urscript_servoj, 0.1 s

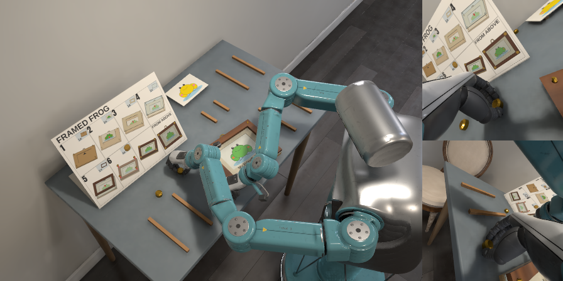R joints 106 0 -103 100 47 -74 92, 499 111 16, 7 2 -100, 95 32 7, 18, tips 15 30 124, 24 63 125, 7 63 125. L joints 93 16 -84 73 45 -65 58, 690 49 16, 7 -1 -100, -99 11 -7, 18, tips 15 -31 124, 24 -64 126, 6 -63 125. Torso joints 188. Base. Camera 320 742 1234, 20 -56 -80, -94 -33 -1
servoj([1.8489, -0.0008, -1.8056, 1.7374, 0.8254, -1.2873, 1.6107]) # right
rq_move(208) # right
set_thumb([0.015, 0.030, 0.124]) # right
set_index([0.024, 0.063, 0.125]) # right
set_middle([0.007, 0.063, 0.125]) # right
servoj([1.6175, 0.2737, -1.4614, 1.2739, 0.7851, -1.1373, 1.0084]) # left
rq_move(207) # left
set_thumb([0.015, -0.031, 0.124]) # left
set_index([0.024, -0.064, 0.126]) # left
set_middle([0.006, -0.063, 0.125]) # left
set_torso([0.188])
set_base([0.000, 0.000, 0.0000])

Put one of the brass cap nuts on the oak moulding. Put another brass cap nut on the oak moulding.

servoj([1.8615, 0.0029, -1.7905, 1.7442, 0.8413, -1.2969, 1.6019]) # right
rq_move(247) # right
set_thumb([0.016, 0.039, 0.121]) # right
set_index([0.023, 0.057, 0.124]) # right
set_middle([0.006, 0.059, 0.123]) # right
servoj([1.6292, 0.2758, -1.4530, 1.2816, 0.7950, -1.1523, 1.0024]) # left
rq_move(246) # left
set_thumb([0.015, -0.036, 0.123]) # left
set_index([0.023, -0.059, 0.124]) # left
set_middle([0.006, -0.061, 0.124]) # left
set_base([0.000, 0.000, -0.0001])
